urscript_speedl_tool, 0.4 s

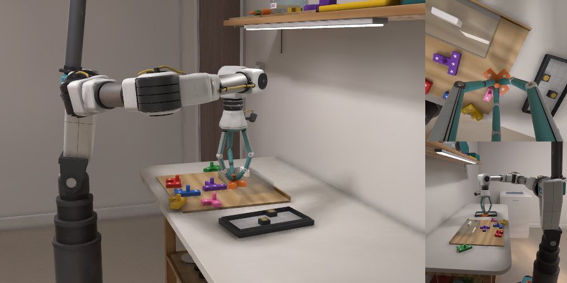R 59 417 1564, 0 100 1, 17 1 -99, 7, tips 0 -9 199, 10 6 199, -9 6 199. Camera 506, 0 19 98, 100 1 0

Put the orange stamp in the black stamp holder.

speedl(in_tool([0.059, 0.271, 0.011, 0.00, 0.01, -0.94]), a=5)
rq_move(255)
set_thumb([0.000, -0.003, 0.002])
set_index([-0.003, 0.000, -0.002])
set_middle([0.000, 0.000, 0.000])
